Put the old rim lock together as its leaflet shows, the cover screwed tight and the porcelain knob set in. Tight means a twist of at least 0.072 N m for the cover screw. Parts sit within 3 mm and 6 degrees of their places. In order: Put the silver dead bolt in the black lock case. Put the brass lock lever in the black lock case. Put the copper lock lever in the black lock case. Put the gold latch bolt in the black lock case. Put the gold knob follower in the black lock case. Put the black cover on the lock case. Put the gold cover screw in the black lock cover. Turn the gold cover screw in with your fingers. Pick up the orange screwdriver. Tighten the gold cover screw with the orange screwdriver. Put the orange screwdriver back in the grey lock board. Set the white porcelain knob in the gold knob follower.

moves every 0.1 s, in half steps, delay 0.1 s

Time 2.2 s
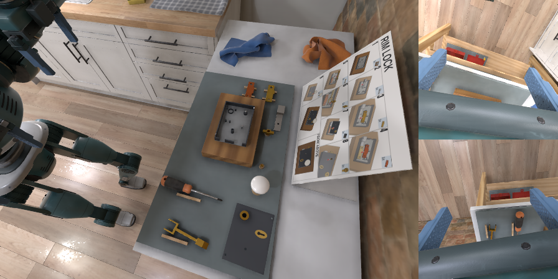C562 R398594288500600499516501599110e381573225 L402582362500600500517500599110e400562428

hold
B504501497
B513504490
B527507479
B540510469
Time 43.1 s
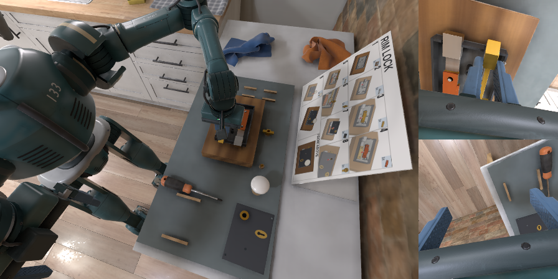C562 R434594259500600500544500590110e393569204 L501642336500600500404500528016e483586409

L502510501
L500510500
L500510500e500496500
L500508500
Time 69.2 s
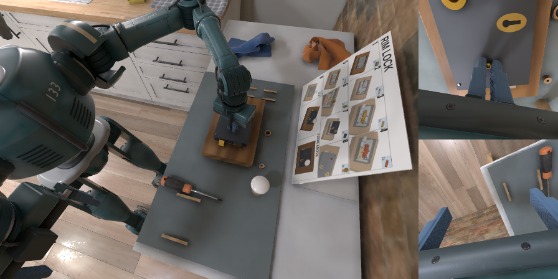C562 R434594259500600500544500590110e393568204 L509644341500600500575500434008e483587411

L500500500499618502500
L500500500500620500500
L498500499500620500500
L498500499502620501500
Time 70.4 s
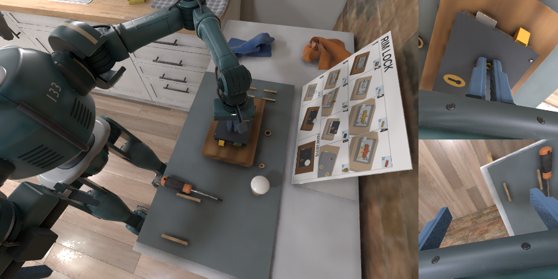C562 R434594259500600500544500590110e393569204 L509644341500600500401500514008e482588411

L498500499499620502500e500500500
L498500499499620502500
L498500499500620503500
L498500499500620503500
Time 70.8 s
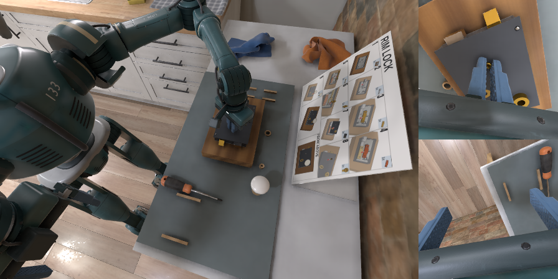C562 R434594259500600500544500590110e393568204 L509644341500600500446500584008e482588411

Re500502500 L498502499500620500500e500496500
L498502499500620500500
L498502499500620503500
L498502499500616503500
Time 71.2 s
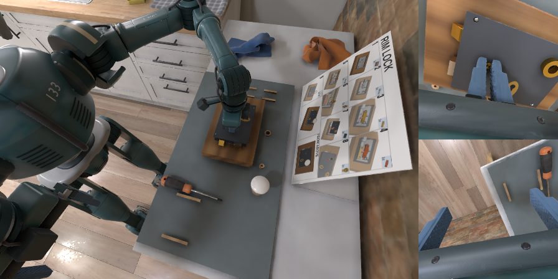C562 R434594259500600500544500590110e393569204 L509644341501600500528500596008e482588411

L498502499499606502500
L498502499500590500500
L498502499500554500500
hold
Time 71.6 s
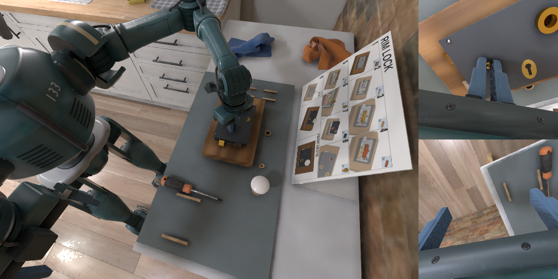C562 R434594259500600500544500590110e393569204 L509644341500600500584500555008e482589411

L498502499500504500500
hold
hold
L498502499500500503514
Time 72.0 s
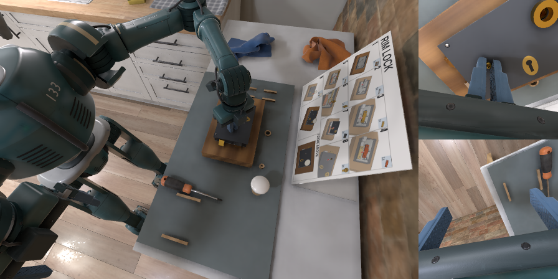C562 R434594259500600500544500590110e393569204 L509644341501600500586499551008e482589411

L498502499500500503507
L500500500500498500500
hold
L502500501500492500500
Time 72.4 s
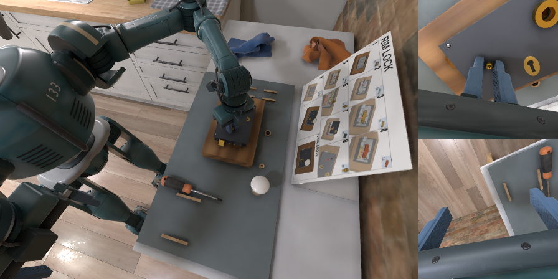C562 R434594259500600500544500590110e393569204 L509644341500600500586500551015e483589411

L502500501500462500500e499490502
L500500500500426500500
L500498500500396497500
L500500500500382500500
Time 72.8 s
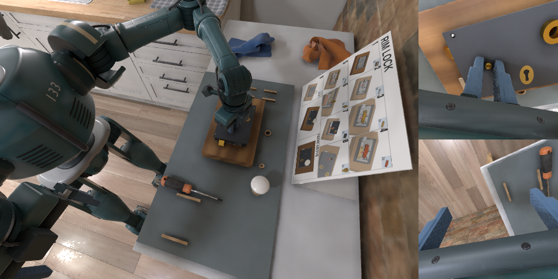C562 R434594259500600500544500590110e393568204 L509644341500600500562500578015e483588411

L500502500500378500500
L500502500500376500500
L500500500500376497500e499494502
L500500500500376497500
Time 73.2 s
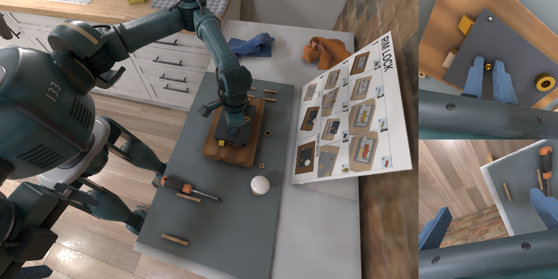C562 R434594259500600500544500590110e393569204 L509644341499600500480500598015e483589411

L500500500498376499500
L500500500500376500500
L500500500500376500500
L500500500498378499500e499492502
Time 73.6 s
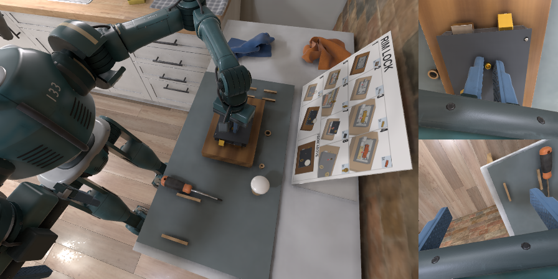C562 R434594259500600500544500590110e393569204 L509644341500600500411500546015e482588411

L500500500498378499500
L500500500500376500500
L500500500500376500500
L500500500501376498500
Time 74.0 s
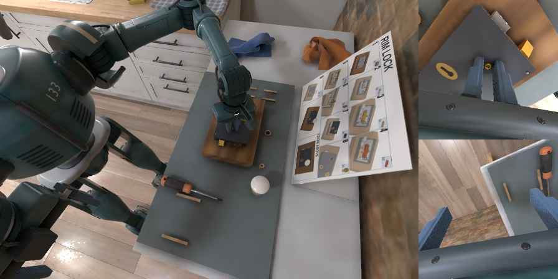C562 R434594259500600500544500590110e393569204 L509644341500600500408500461015e482587411

L500500500501376498500
L500500500500376500500e500498500
L500500500498376499500
L500500500500376497500
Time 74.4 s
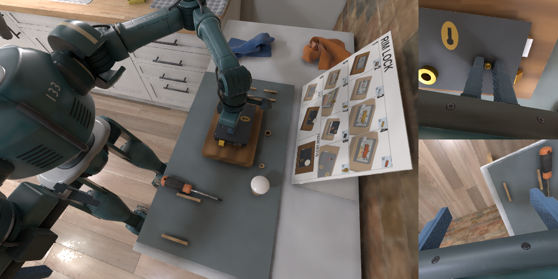C562 R434594259500600500544500590110e393568204 L509644341500600500472500404015e483588411

L500502500501376498500e500498500
L500500500500378500500
L500500500500390500500
L500500500500408500500
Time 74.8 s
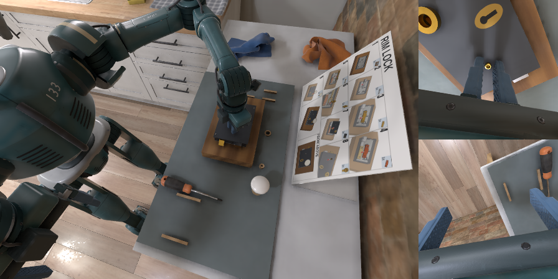C562 R434594259500600500544500590110e393569204 L509644341500600500556500417015e483587411

L500500500500444500500e500496500
L500500500500478500500
hold
hold
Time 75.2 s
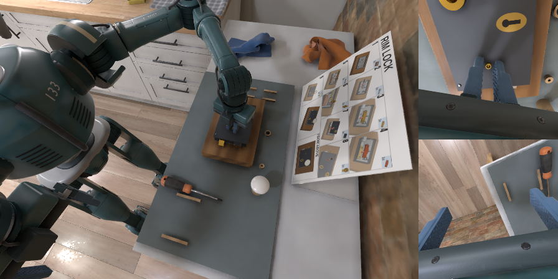C562 R434594259500600500544500590110e393568204 L509644341500600500580500441015e483587411

L500500500500500500492
hold
hold
hold
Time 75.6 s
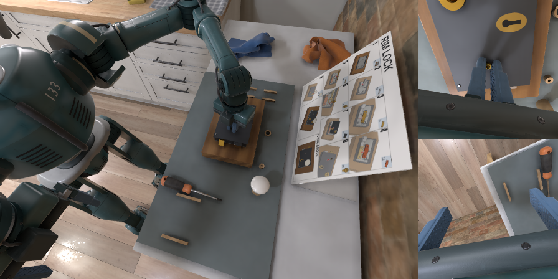C562 R434594259500600500544500590110e393568204 L509644341500600500581500441008e483587411

hold
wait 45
L500500500500508500500
L500500500500540500500
L500500500500574500500
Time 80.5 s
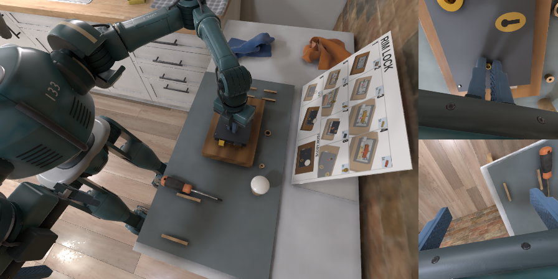C562 R434594259500600500544500590110e393568204 L509644341500600500577500437008e483587411

L500500500500602500500
L500500500500616500500e499496502
L500500500502624501500
L500500500502624501500
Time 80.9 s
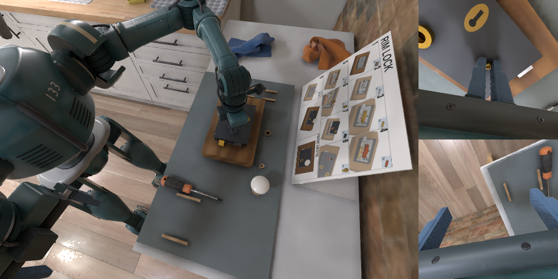C562 R434594259500600500544500590110e393568204 L509644341500600500515500401008e482587411

L500500500500624503500
L500500500499624502500
L500500500500624500500
L498500499500624500500e499494502
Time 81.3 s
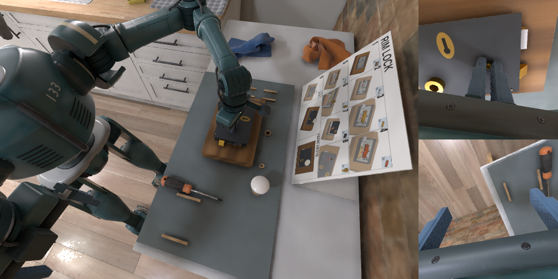C562 R434594259500600500544500590110e393569204 L509644341500600500432500426008e483588411

L498500499500624500500
L498500499500624503500
L498500499500624503500
L498500499500624503500
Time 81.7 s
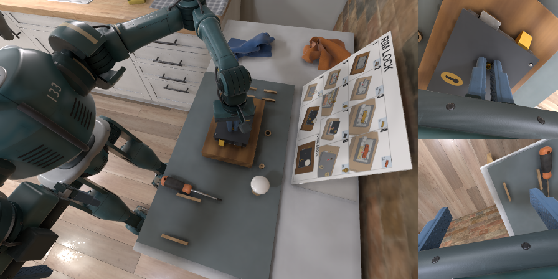C562 R434594259500600500544500590110e393569204 L509644341500600500400500506008e482588411

L498500499499624502500
L498500499499624502500e500498500
L498500499500624500500
L498500499500624500500
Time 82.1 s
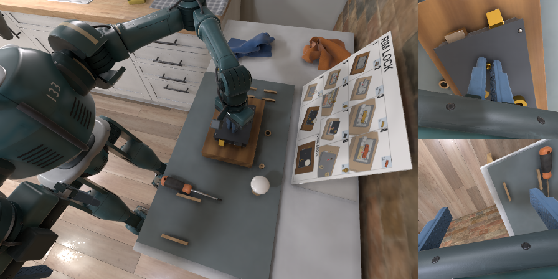C562 R434594259500600500544500590110e393569204 L509644341500600500441500581008e482588411

L498500499502624501500
L498502499500624503500
L498502499500624503500e500498500
L498502499500620503500
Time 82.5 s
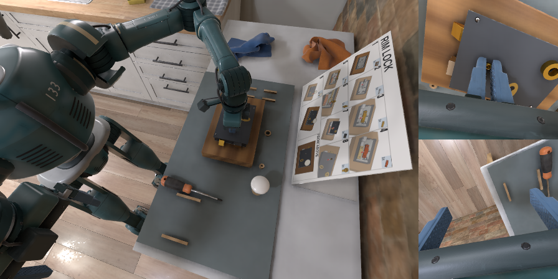C562 R434594259500600500544500590110e393568204 L509644341500600500526500597008e483589411

L498502499502610501500
L498500499500594500500
L498500499499558502500
hold
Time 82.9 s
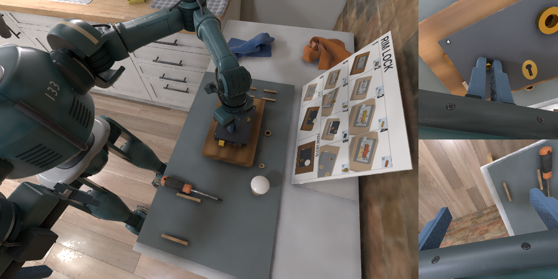C562 R434594259500600500544500590110e393568204 L509644341500600500584500555008e483589411

hold
hold
L498500499500500500506
hold
hold
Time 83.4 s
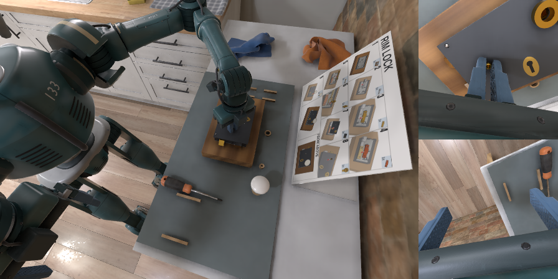C562 R434594259500600500544500590110e393568204 L509644341500600500586500551009e483589411

hold
L502500501500478500500
L502500501500442500500
L500500500500408500500e499494502
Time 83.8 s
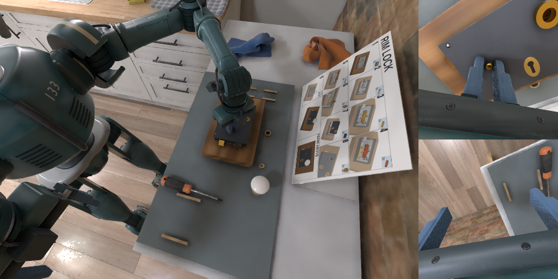C562 R434594259500600500544500590110e393568204 L509644341500600500583500555014e483589411

L500500500501388498500
L500500500501380498500
L500502500498378499500
L500500500498376499500e497496503
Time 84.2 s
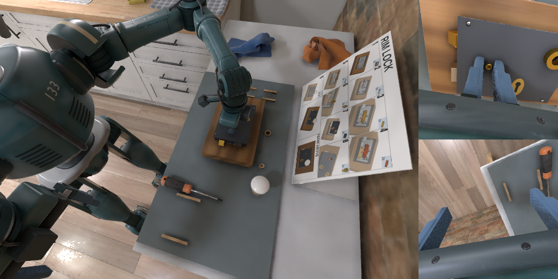C562 R434594259500600500544500590110e393568204 L509644341500600500524500597014e483588410

L502500501500376500500
L502500501501376498500
L500500500501376498500
L498500499498376499500
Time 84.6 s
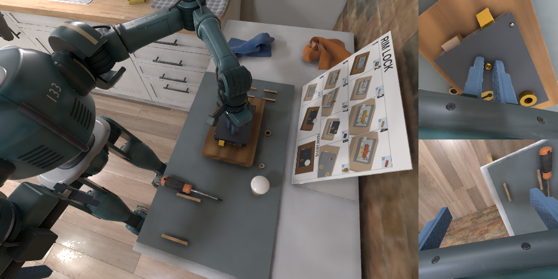C562 R434594259500600500544500590110e393569204 L509644341500600500440500580014e483588411

L500500500498376499500e499492502
L500500500498376499500
L500500500500376500500
L500500500500376500500
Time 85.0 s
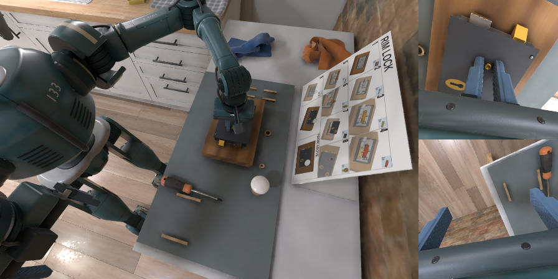C562 R434594259500600500544500590110e393569204 L509644341500600500400500504014e482587411

L500500500501376498500
L500500500501378498500
L500500500498378499500e499492502
L500500500498376499500
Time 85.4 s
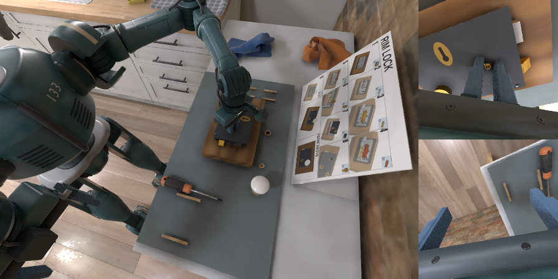C562 R434594259500600500544500590110e393569204 L509644341500600500434500425014e483588411

L500498500500376500500
L500500500500376500500
L500500500501376498500
L500500500501382498500
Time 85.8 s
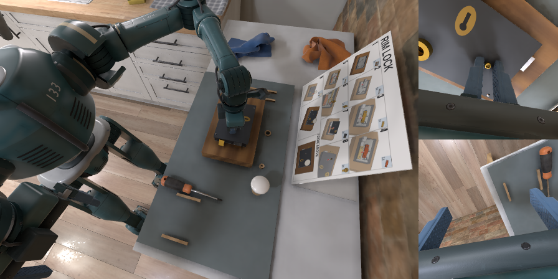C562 R434594259500600500544500590110e393569204 L509644341500600500516500401014e483587411

L500500500500396500500e500496500
L500500500500424500500
L500500500500462500500
L500500500
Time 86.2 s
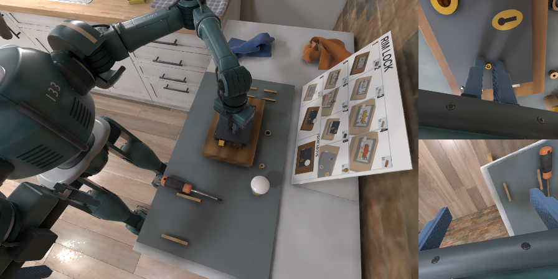C562 R434594259500600500544500590110e393568204 L509644341500600500578500437014e483587411

hold
hold
L500500500500500500492
hold
hold
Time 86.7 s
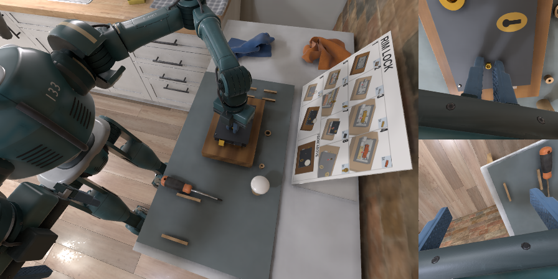C562 R434594259500600500544500590110e393568204 L509644341500600500580500441014e483587411

hold
L500500500500522500500
L500500500500558500500
L500500500500592500500
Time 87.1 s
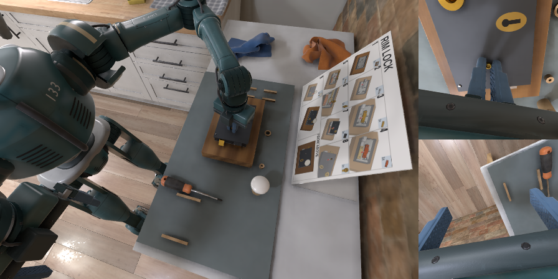C562 R434594259500600500544500590110e393568204 L509644341500600500577500437008e483587411

L500500500500610500500
L500500500500620500500e499494502
L500500500500624500500
L500500500502624501500
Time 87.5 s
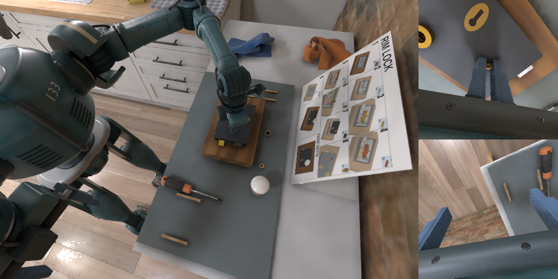C562 R434594259500600500544500590110e393569204 L509644341500600500514500401008e482587411

L500500500500624503500
L500500500500624503500
L500500500499624502500
L501500498500624500500
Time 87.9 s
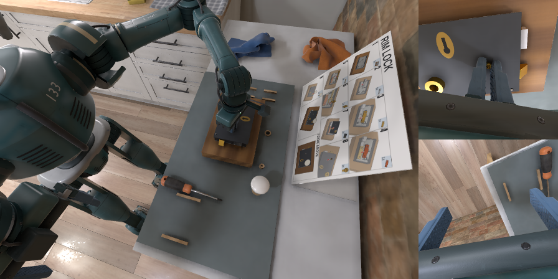C562 R434594259500600500544500590110e393569204 L509644341500600500432500426008e483588411

L500500497500624500500e500498500
L498500499500624500500
L498500499499624502500
L498500499500624503500
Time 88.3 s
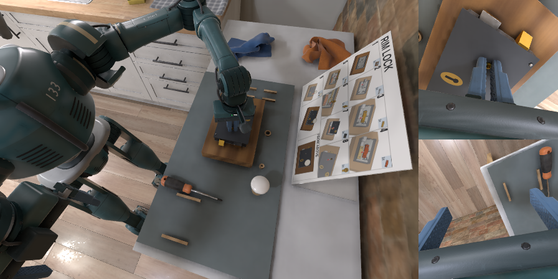C562 R434594259500600500544500590110e393568204 L509644341501600500400501506008e482588411

L498500499500624503500e500498500
L498500499500624500500
L498500499499624502500
L498500499500622503500
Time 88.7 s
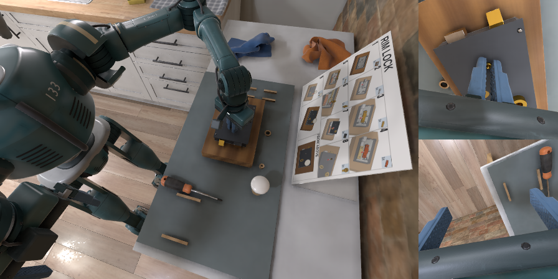C562 R434594259500600500544500590110e393568204 L509644341500600500442500581008e482588411

L498500499502624501500e501496496
L498500499500624500500
L498500499502624501500
L498500499500616503500
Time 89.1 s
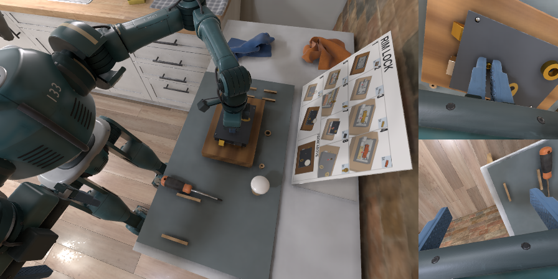C562 R434594259500600500544500590110e393569204 L509644341500600500525500597008e482588411

L498500499500604503500
L498500499499576502500
L498500499500538500500
hold
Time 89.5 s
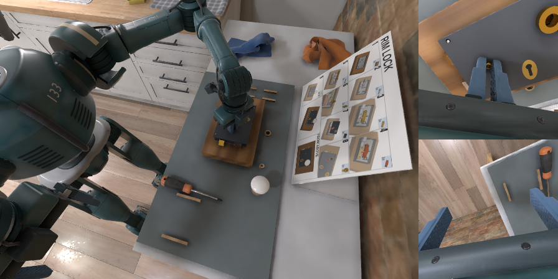C562 R434594259500600500544500590110e393569204 L509644341500600500583500556008e483589411

hold
L498500499500498500506
hold
hold
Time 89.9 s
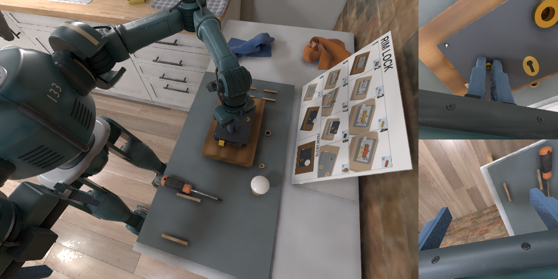C562 R434594259500600500544500590110e393569204 L509644341500600500586500551013e483589411

L500500503500500500500
L500500503500494500500
L502500501500462500500e500494500
L501500498500424500500
